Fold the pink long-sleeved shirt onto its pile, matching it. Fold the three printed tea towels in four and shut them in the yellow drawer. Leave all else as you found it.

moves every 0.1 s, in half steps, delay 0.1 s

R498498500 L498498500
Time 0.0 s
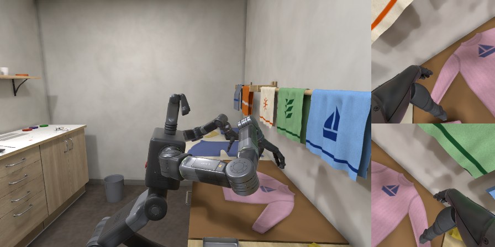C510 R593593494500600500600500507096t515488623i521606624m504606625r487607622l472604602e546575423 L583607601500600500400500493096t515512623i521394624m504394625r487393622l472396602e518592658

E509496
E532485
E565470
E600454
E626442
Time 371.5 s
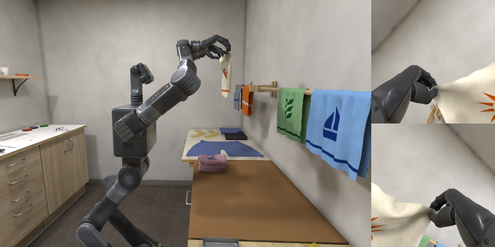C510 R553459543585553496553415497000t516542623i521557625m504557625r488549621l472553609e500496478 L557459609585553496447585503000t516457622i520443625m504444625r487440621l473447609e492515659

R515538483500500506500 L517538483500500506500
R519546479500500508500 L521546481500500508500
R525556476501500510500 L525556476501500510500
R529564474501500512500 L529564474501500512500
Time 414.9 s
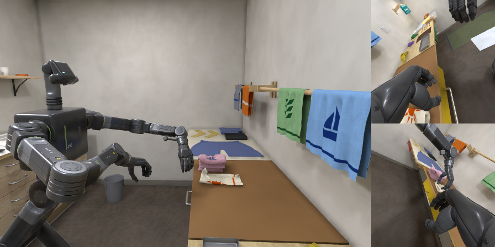C510 R443610507516597520559474576034t515522624i521572625m504571625r487572622l472574609e414566400 L495620554501600491479509597034t515478624i521429625m504429625r488428622l472426610e420566607

hold
hold
R499496490500502500500 L492502500498494498500
R501494480 L484506501496488496500
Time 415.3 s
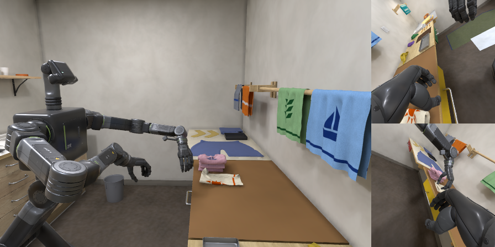C510 R443610507516597520559474576034t515522624i521572625m504571625r487572622l472574609e414566400 L495619554502600491479509597034t515478624i521429625m504429625r488428622l472426610e420566607

R500490466502506498500 L476510503492480494500
R502488460502508498500 L472512503488476493500
R503486450502510498500 L468518506486470491500
R505484444502510498500t500499500m500501500 L466522504485466489500
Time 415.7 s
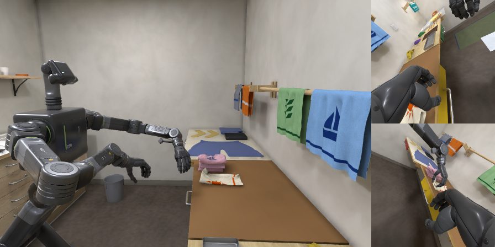C510 R444609501518596520562473574034t515522624i521572625m504571625r487572622l472574609e411565395 L491622554507599486467516593034t515478624i521429625m504429625r488428622l472426610e414568614

R505484440502510498500 L468526504483462489500
R505484438502510498500 L470528504483462487500
R507484436502510498500 L474528503483462487500
R507484438502510498500 L478528503483462489500
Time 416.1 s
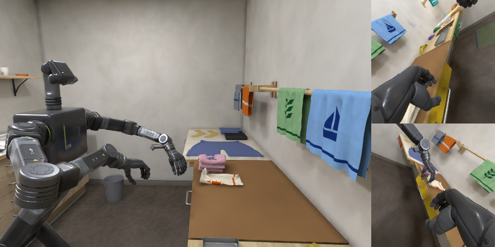C510 R445606490520596520566471569035t515522624i521572625m504572625r487572622l472574609e403563387 L486627555519596479447528580034t515478624i521429625m504429625r488428622l472426610e402570623

R505486448500508500500e462478468 L484522501486468491500e475492519
R504490460500506500500e471480477 L488520503488476493500e487488513
R502492468500506500500e475484481 L492514500492480492500e490500507
R502492470502506498500 L494516500492482494500
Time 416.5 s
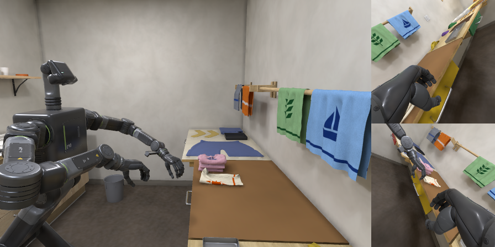C510 R446604480522596520570470565035t515522624i521572625m504572625r487572622l472574609e395559380 L483631555529592475435538565034t515478624i521429625m504429625r488428622l472426610e396570627

R502490466502506498500 L492518494490480493500
R504488460502508498500 L494520498488476493500
R504488456500508500500 L494524498489472491500e437604477
R505486450502508500500 L498526500491468486500e426620460
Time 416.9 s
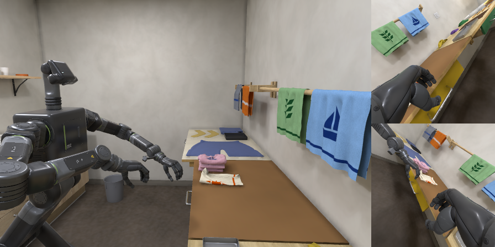C510 R447602474524595520572469562035t515522624i521572625m504572625r487572622l472574609e389557376 L482635554537589473428545553034t515478624i521429625m504429625r488428622l472426610e390579627

R507486442502510498500i500501500l500501500 L500532500493464480500i500499500m500499500r500499500l500499500e416638434
R507484438502512498500 L504538502493462478500e409648405
R505484438502510498500 L506540502493460478500t500501500i500499500e412638380
R507484440502510498500 L512542499495460478500e420624356
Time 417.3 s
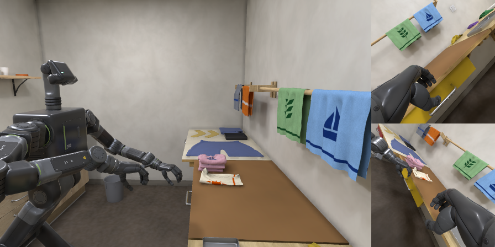C510 R449600463526595519576468557036t515522624i521573625m504572625r487572622l472575609e380554372 L483641555552583479424556533035t515478624i521428625m504428625r488427622l472425610e376602616

R507486440502510498500 L514542499495462478500e434604341
R507486446500510498500 L516540497495466480500
R508488454500508498500 L516536495495470484500
R506490466500506500500 L516528495497476488500
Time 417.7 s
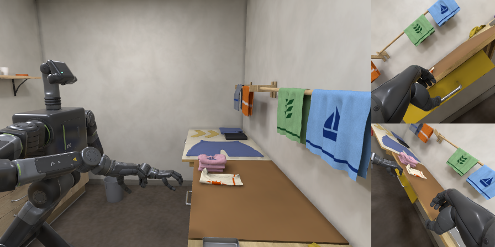C510 R450597452529594518579466551036t515522624i521573625m504572625r487572622l472575609e370551369 L486648556566574489427567513036t515479624i521428625m504428625r488427622l472425610e363622589

R505492476502504500500 L514520495497482490500
R501494486 L508512498
R502498496500502500500
hold
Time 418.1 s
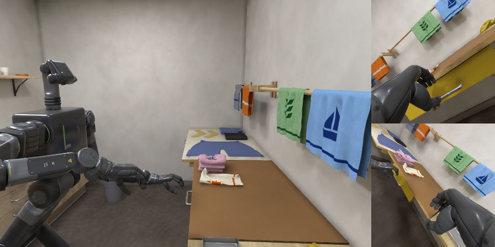C510 R451596447529594519580465549036t515522624i521573625m504572625r487572622l472575609e366550368 L488652555571571495429571504036t515479624i521428625m504428625r488427622l472425610e361627570

hold
hold
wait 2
R502500504 L504500502
hold
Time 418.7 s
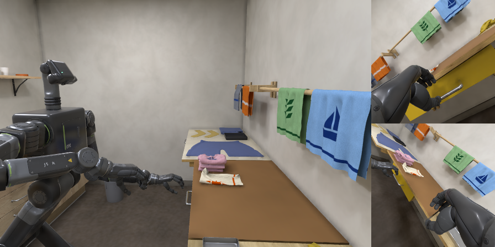C510 R451596447529594518580466549036t515522624i521573625m504572625r487572622l472575609e366550368 L488652555571571495430571504036t515479624i521428625m504428625r488427622l472425610e361627570

hold
hold
hold
L504504502
L508510502r500501500
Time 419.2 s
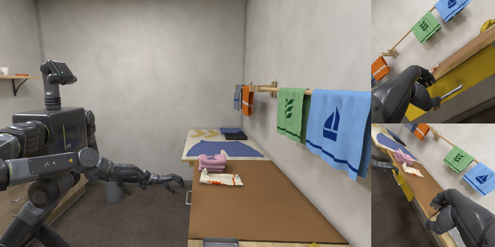C510 R451596447529594518580466549036t515522624i521573625m504572625r487572622l472575609e367550368 L489652555571571495430571504036t515479624i521428625m504428625r488427622l472425610e362627570

L514518499t500495500i500502500m500501500
L518520499t500498500i500501500l500501500
L520524499t500495500i500502500m500502500r500501500
L520524499t500501500r500502500
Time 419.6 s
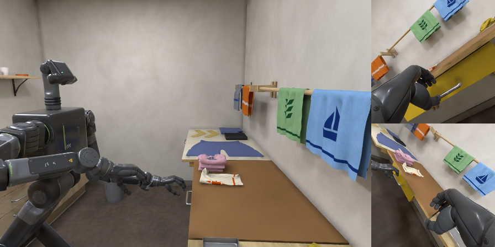C510 R451596447529594518580466549036t515522624i521573625m504572625r487572622l472575609e367550368 L491655555571570495430571504032t515476624i521429625m504429625r488428622l472426610e364627568

L520524499t500497500i500502500l500501500
L520524499t500501500i500499500l500502500
L522522499i500501500
L522522501i500500501
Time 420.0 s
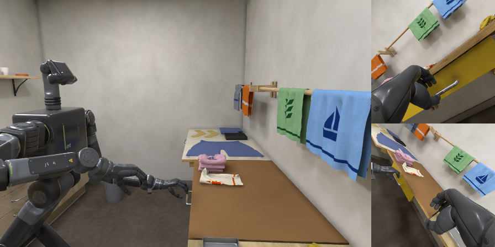C510 R451596447529594518580466549036t515522624i521573625m504572625r487572622l472575609e367550368 L495660554571571495430571504030t515475624i521430625m504430625r488430622l472427610e369627566

L522520501i500501500
L520522501
L518518499m500501500
L514512499
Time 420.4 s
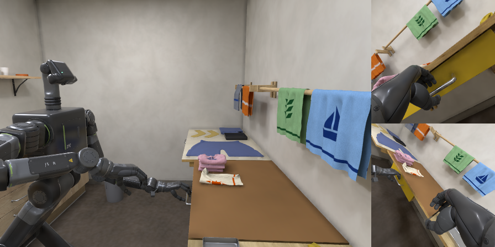C510 R451596447529594518580466549036t515522624i521573625m504572625r487572622l472575609e367550368 L499664554571571495430571504030t515476624i521431625m504430625r488430622l472428610e374626563

L508506502
L502502502
hold
hold
hold
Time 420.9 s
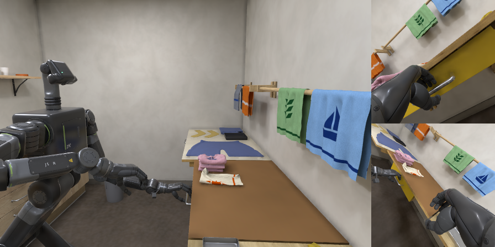C510 R451596447529594518580466549036t515522624i521573625m504572625r487572622l472575609e367550368 L501665554571571495430571504030t515476624i521431625m504431625r488430622l472428610e377625562

hold
L500500504
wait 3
Lt500498500i500502500m500503500r500503500l501503500
Lt500496500i500504500m500505500r500505500l501505500
Li500504500r500505500l500505500
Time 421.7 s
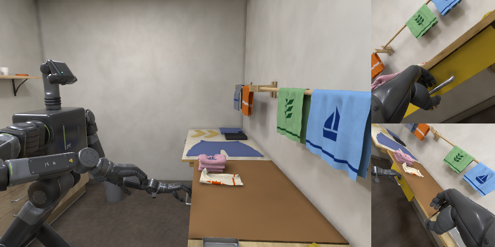C510 R451596447529594518580466549036t515522624i521573625m504572625r487572622l472575609e367550368 L501666554571571495430571504029t515476624i521431625m504431625r488430622l472429610e377625563

Lt500496500i500505500m500504500r500505500l500504500
Lt500497500r500503500
Li500501500m500501500
Lt500492498i500504499m500503499
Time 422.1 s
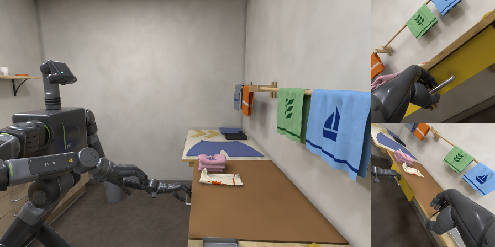C510 R451596447529594518580466549036t515522624i521573625m504572625r487572622l472575609e367550368 L501666554571571495430571504018t515470624i521437625m504437625r488437622l473434610e377625563

Lt499500500i500501500m501500500
Lt500495499i500503500m500502500r500506500l500506500
Lt501490497i500505498m500502499
Lt502483494i500509497m500505498l500506500
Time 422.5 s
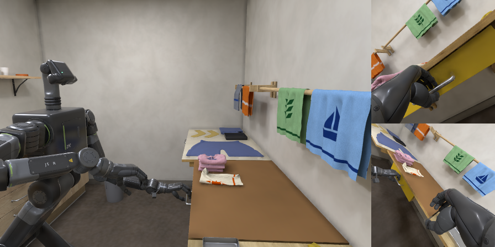C510 R451596447529594518580466549036t515522624i521573625m504572625r487572622l472575609e367550368 L501666554571571495430571504013t515467624i521440625m504438625r488440622l472437610e377625563

hold
Lt501486495m500503499r500501500
R500498502 Li499505499m500502500r500502500
Lr500503500l500501500
Lt502486495i500505498m500502500
Lt502485495i500506498m500502500r500504498l500502500
